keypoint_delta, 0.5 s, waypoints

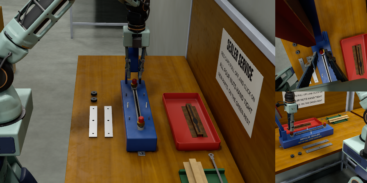R 16 671 1411, 0 100 6, 100 0 8, 29. Base. Camera 806, 2 47 88, 100 -4 0

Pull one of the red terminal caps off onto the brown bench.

R501522499
